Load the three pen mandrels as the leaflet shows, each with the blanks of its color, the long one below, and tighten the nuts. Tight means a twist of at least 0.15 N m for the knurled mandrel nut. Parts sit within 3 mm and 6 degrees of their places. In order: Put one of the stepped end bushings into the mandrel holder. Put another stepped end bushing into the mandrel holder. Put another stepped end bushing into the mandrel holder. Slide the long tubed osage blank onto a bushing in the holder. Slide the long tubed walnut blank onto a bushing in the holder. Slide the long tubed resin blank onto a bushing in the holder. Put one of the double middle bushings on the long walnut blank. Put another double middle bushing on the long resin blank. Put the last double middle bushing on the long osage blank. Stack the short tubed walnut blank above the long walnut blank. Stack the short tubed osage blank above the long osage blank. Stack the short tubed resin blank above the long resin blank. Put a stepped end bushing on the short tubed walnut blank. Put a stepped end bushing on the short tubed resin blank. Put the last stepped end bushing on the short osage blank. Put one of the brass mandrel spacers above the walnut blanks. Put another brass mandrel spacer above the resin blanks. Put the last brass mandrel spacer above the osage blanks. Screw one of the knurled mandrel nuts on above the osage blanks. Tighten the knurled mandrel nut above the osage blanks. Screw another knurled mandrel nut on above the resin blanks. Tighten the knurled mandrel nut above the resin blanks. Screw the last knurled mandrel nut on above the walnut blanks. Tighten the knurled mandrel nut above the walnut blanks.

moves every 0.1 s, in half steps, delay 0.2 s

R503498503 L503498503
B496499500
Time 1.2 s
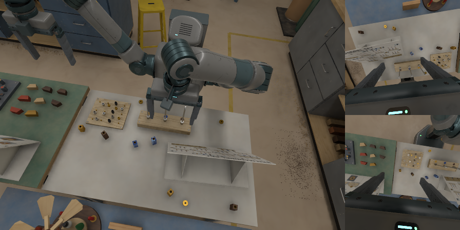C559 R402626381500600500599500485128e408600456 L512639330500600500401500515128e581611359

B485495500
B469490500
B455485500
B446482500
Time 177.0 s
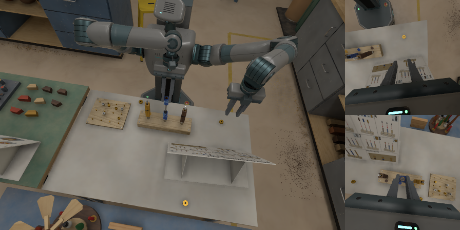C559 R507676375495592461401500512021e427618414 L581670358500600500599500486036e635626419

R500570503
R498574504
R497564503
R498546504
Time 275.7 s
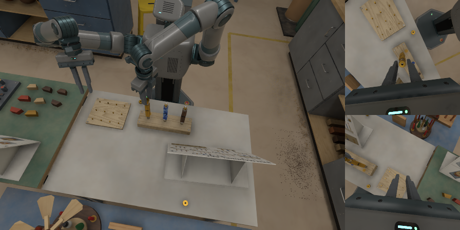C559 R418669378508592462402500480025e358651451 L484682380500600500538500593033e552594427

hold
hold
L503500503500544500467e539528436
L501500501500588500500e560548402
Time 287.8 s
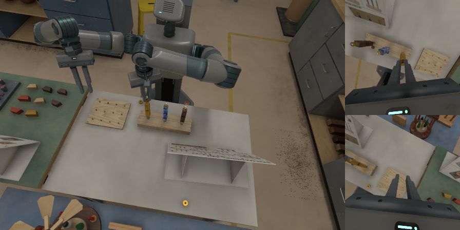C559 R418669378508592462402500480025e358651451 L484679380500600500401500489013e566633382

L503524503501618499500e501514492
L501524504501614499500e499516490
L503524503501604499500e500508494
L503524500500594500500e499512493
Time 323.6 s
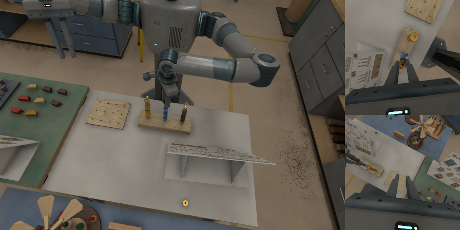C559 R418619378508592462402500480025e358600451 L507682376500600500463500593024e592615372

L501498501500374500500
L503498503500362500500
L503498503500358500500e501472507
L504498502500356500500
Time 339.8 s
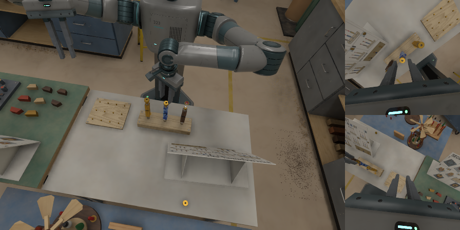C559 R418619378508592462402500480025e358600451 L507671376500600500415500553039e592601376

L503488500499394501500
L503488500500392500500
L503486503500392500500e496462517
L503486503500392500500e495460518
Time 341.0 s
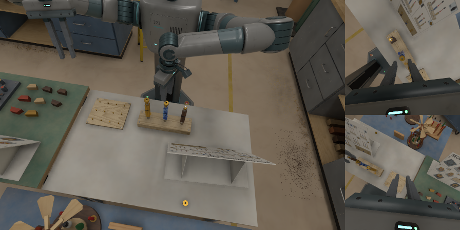C559 R418619378508592462402500480025e358600451 L507666376500600500461500408039e591585384

hold
hold
hold
hold
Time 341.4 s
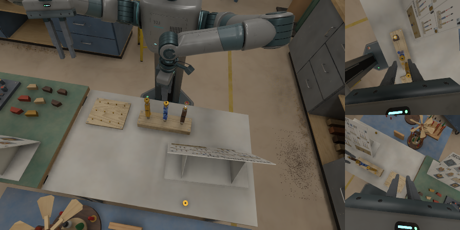C559 R418619378508592462402500480025e358600451 L507666376500600500469500405039e590583385

B505505500
B514514500
B525525500
B534534500
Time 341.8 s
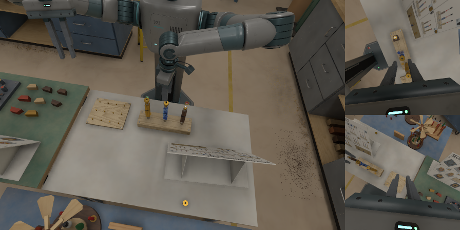C559 R419618376508592461402500480025e360600449 L509665373501600500468500405039e592583382

B541541500
B545545500
B546546500
B544544500
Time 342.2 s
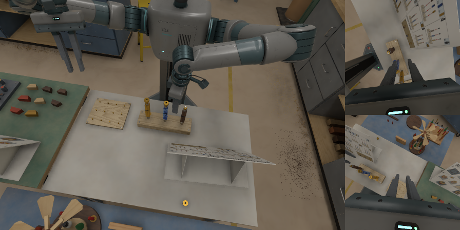C559 R433619357508592462402500480025e373600430 L523666355500600500469500405039e606584364

B539539500
B532533500
B524524500
B514514500
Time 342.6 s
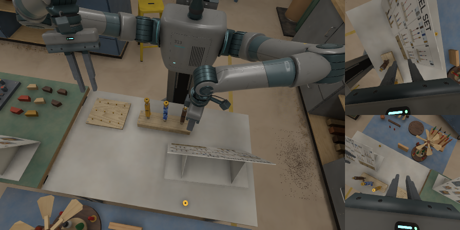C559 R447619339508592462402500480025e387600413 L536666337500600500468500405039e619583346

hold
hold
hold
hold
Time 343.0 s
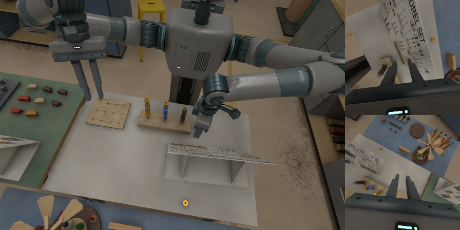C559 R449618336508592462402500480025e390600409 L539665334500600500468500405039e623583342

hold
hold
hold
hold
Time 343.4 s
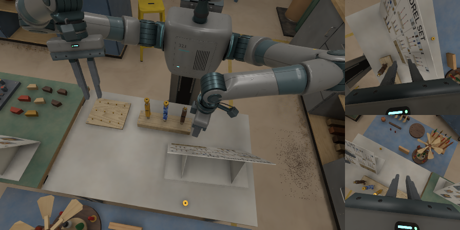C559 R450619335508592462402500480025e390600409 L539666333500600500468500405039e622583342

hold
hold
hold
hold
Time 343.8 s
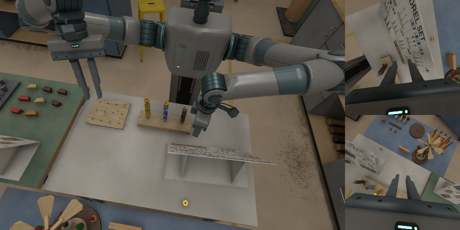C559 R449619336508592462402500480025e390600409 L539666333500600500468500405039e622583342

L501486480
L499474453
L494464417
L493462389
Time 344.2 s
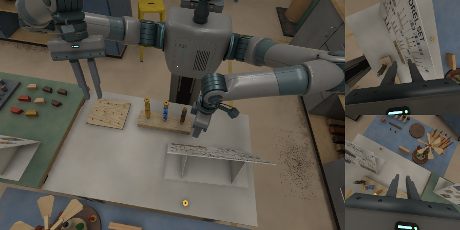C559 R450619335508592462402500480025e390600409 L539664331500600500468500405039e622583342

L491468369e464520481
L491476361
L490490359
L491506361
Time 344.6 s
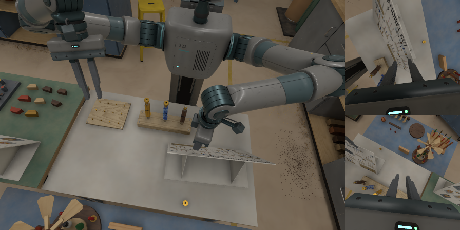C559 R449619335508592462402500480025e390600409 L537659312500600501468501405039e618586339

L492536368
L493562378
L493592399e445572466
L495614419e455576468
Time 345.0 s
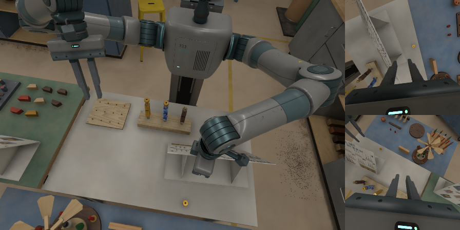C559 R449619335508592462402500480025e390600409 L535663290500600502468501405039e609594334

L498628440
L498636456
L499640463
L499642469
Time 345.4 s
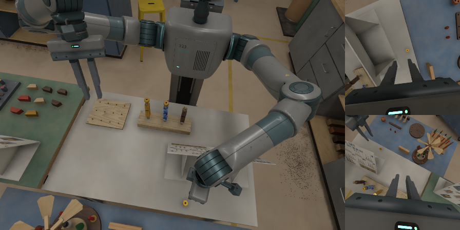C559 R449619335508592462402500480025e390600409 L534684278500600501468501405039e603606329

L499638469
L499630474
L500608482
L501580489
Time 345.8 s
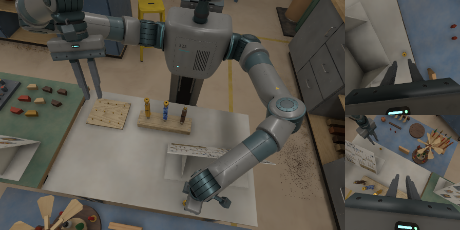C559 R449619335508592462402500480025e390600409 L534706273500600501468501405039e600620326

L502546496
L501522499
hold
hold
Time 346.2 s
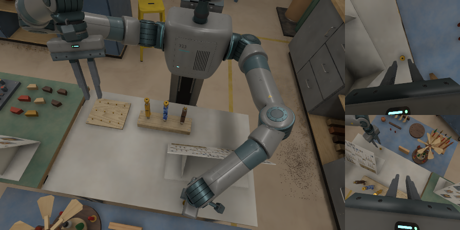C559 R449619335508592462402500480025e390600409 L534715272500600500468500405039e598627325

hold
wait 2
Le486488502
Le480474504
Le473458508
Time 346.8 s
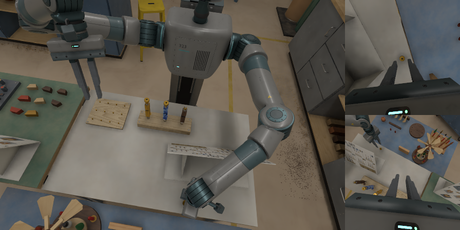C559 R449619335508592462402500480025e390600409 L534715272500600500468500405039e598627325

Le465454509
Le462452512
Le457456512
Le458460513
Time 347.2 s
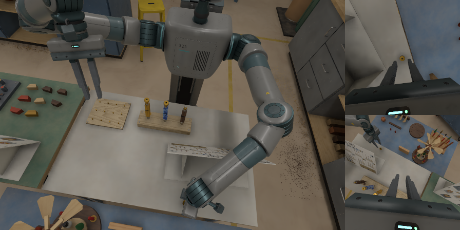C559 R449619335508592462402500480025e390600409 L534715272500600500468500405039e594619326

Le454462514
Le454466514
hold
hold
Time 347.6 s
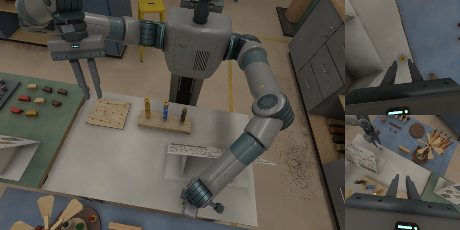C559 R449619335508592462402500480025e390600409 L534715272500600500468500405039e587611328

hold
hold
hold
hold
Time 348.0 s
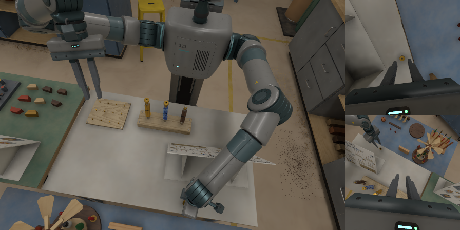C559 R449619335508592462402500480025e390600409 L534715272500600500468500405039e585610329

L501518504
L501538504e503540492
L500560506e509566484
L500570506e517578483
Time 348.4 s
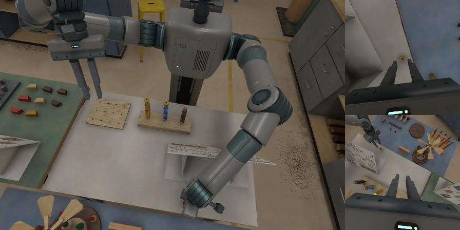C559 R449619336508592462402500480025e390600409 L534718272500600500468500405039e585611329

L501568504e514580482
L501560504e509572486
L501544501e508560491
L501532501e506546495
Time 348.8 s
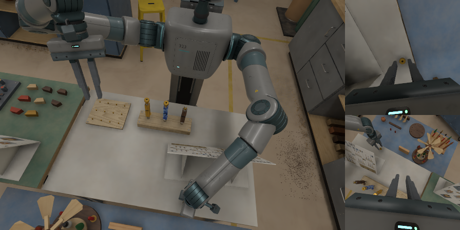C559 R450619335508592462402500480025e390600409 L533729272500600500468501405039e588622326

Le504534496
hold
L503502503
hold
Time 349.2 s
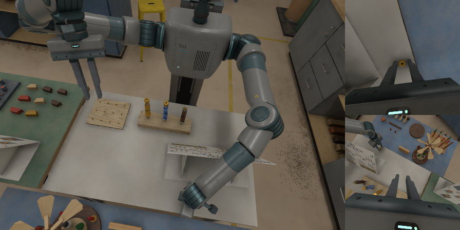C559 R449619335508592462402500480025e390600409 L533732272500600500468500405039e589627325

hold
hold
L501498501499500501461
hold
hold
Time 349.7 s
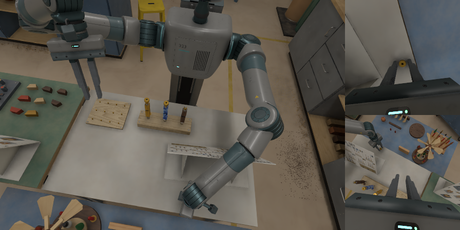C559 R449619335508592462402500480025e390600409 L533732272500600500468500405024e590627325

L503496503500500500500
L503486503
L503468503500496500500e506502498
L503440503500486500500
L503408503500472500500
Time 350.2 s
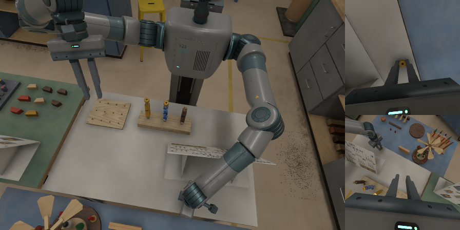C559 R449619335508592462402500480025e390600409 L533731272500600500469500405024e590627325

L501380507500458500500
L498362510500448500500
L496356514501442501500
L495352515501442501500
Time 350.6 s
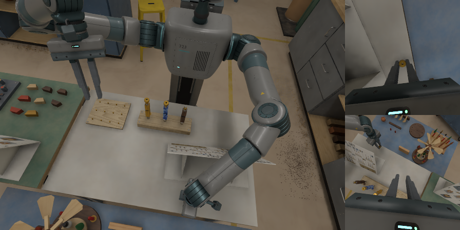C559 R450619335508592462402500480025e390600409 L533718272500600499483499401024e593617327

L495352518501440501500
L495352518501442499500e487414530
L496354522501440499500e488418532
L493354528501438499500e492428531
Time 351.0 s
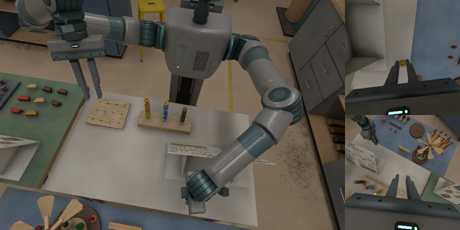C559 R449619335508592462402500480025e390600409 L532695274499600500516500401024e594602331

L493362544500434500500e505430530
L493372565500430500500e512422538
L495394590500426500500e518412548
L496420616500426500500e521406556
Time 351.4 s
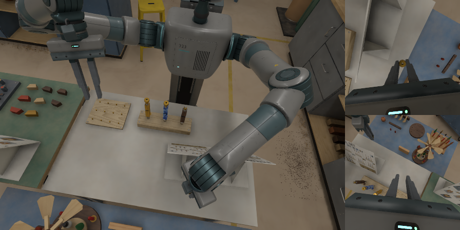C559 R449619335508592462402500480025e390600409 L531672279500600500548500413024e595589336

L495448633501428501500e523410559
L494470644503434500500
L495486648503438500500
L497496650503440500500
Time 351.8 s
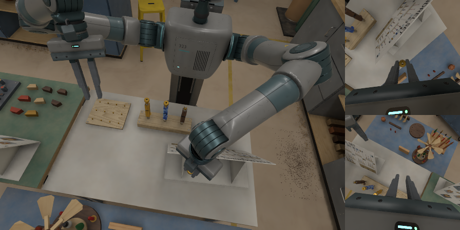C559 R449619336508592462402500480025e390600409 L529659299500600499581500442024e599573346

L497500650503440500500e499426568
L498504649501440501500
L498508649501442501500
L498516649501440501500e488448559
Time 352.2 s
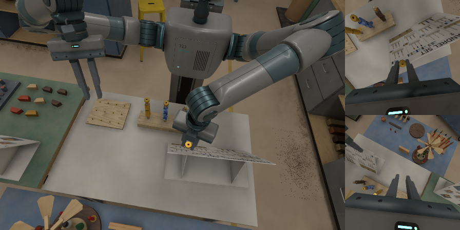C559 R449619335508592462402500480025e390600409 L528659322500600499596500472024e600561357

L500524647503440500500e482456556
L503534645503438500500e479466545
L504542641503440500500e469468546
L506550639503440500500e456468550
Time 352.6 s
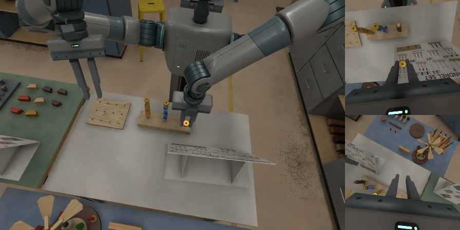C559 R449619336508592462402500480025e390600409 L527662343500600499600500500024e598552368

L506554634501440501500e451476544
L506558631500442500500e439476549
L511552605500450500500e443482545
L517542568503462500500e455488534
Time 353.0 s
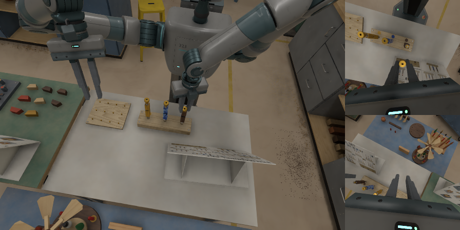C559 R449619336508592462402500480025e390600409 L527671367500600499593500537024e590546377

L518528532503476500500e476496516
L515516511e490502501
Le496502496
hold
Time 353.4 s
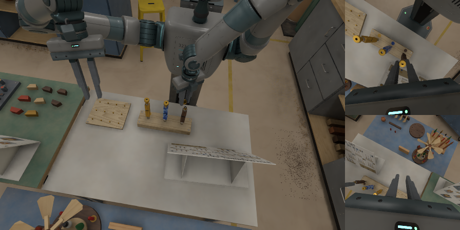C559 R449619336508592462402500480025e390600408 L529677375500600500585500552024e585545382

hold
hold
hold
hold
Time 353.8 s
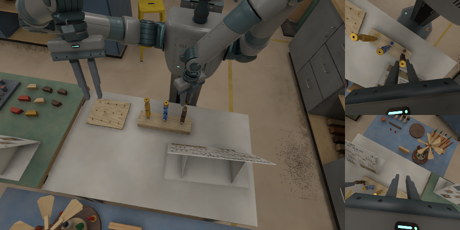C559 R449619335508592462402500480025e390600409 L530677375500600500585500552024e584545382

hold
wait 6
L506500495
L509500489
L511504485
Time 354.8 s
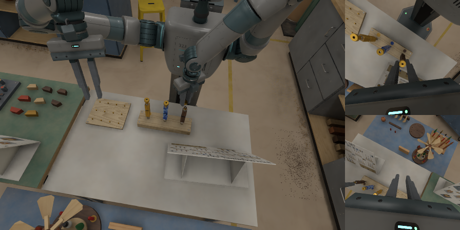C559 R449619335508592462402500480025e390600409 L530677375500600500585500552024e584545381

L509506486
L508508491
L504510496
L503510500
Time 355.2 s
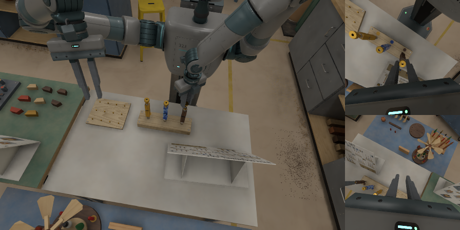C559 R450619335508592462402500480025e390600409 L531678373500600500585500552024e585545380

L503510503
L503508503
L503508503
hold
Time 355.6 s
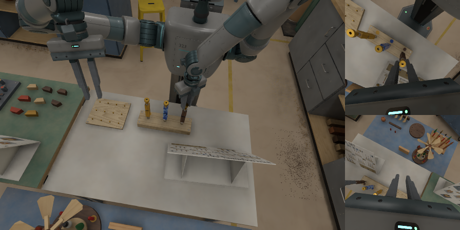C559 R449619335508592462402500480025e390600409 L531680372500600500585500552024e584546379

L501504501
L501502501
hold
hold
L501502501500542500500
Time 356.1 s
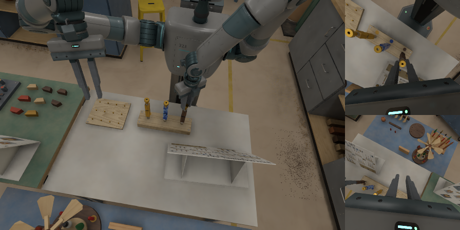C559 R450619335508592462402500480025e390600409 L531681372500600500585500552024e583546379

L501502501500586500500
L501502501500622500500
L501504501500636500500
L501504501501640501500
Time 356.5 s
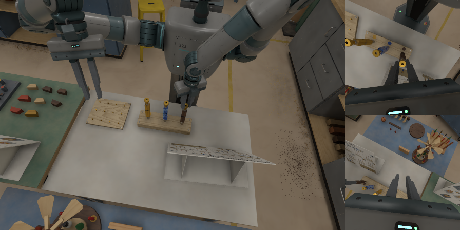C559 R449619335508592462402500480025e390600409 L531681372500600500598500521024e587549374

L501504501501642501500
L501504501501642501500
L501504501500642500500
L501504501500642500500e533572425
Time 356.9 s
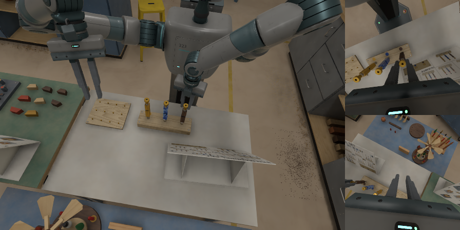C559 R449619335508592462402500480025e390600409 L531681372500600499585500447024e594558361

L501504501500642500500
L501504501500642500500e522570438
L501504501500644500500
L501504501501644499500e516568446
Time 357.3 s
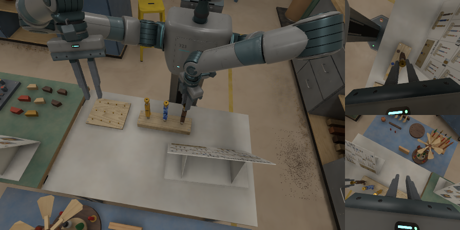C559 R449619335508592462402500480025e390600409 L531681372500600499524499403024e599568350

L501504501500644500500
L501504501500642500500
L501504501500642500500e511564458
L501504501500642500500
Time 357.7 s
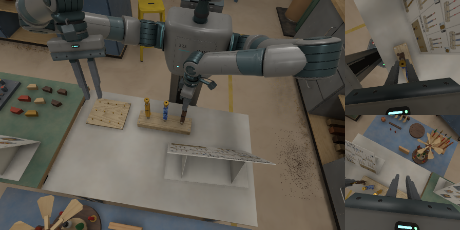C559 R449619335508592462402500480025e390600409 L531681373500600500441500419024e602578343

L501504501500642500500
L501504501500642500500e505562466
L501504501500642500500
L501504501500642500500e500556473
